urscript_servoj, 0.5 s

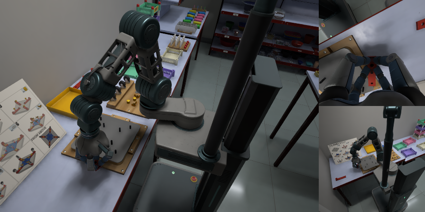R joints -16 -51 12 126 0 41 46, 341 329 71, 0 1 -100, 94 35 0, 18, tips 0 -18 156, 19 0 157, 0 19 157, -18 0 157. Torso joints 593. Base. Camera 27 728 754, 18 -75 -63, -95 -29 9
servoj([-0.2750, -0.8903, 0.2059, 2.2048, -0.0014, 0.7233, 0.8079])
rq_move(226)
set_thumb([0.000, -0.018, 0.156])
set_index([0.019, 0.000, 0.157])
set_middle([0.000, 0.019, 0.157])
set_ring([-0.018, 0.000, 0.157])
set_torso([0.593])
set_base([0.000, 0.000, 0.0000])

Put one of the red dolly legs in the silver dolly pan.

servoj([-0.1599, -1.1866, -0.0484, 2.4606, -0.0020, 0.7260, 1.3433])
rq_move(250)
set_thumb([0.000, 0.008, 0.139])
set_index([-0.019, 0.000, 0.128])
set_middle([0.000, -0.021, 0.126])
set_ring([0.022, 0.000, 0.127])
set_base([0.000, 0.000, -0.0002])
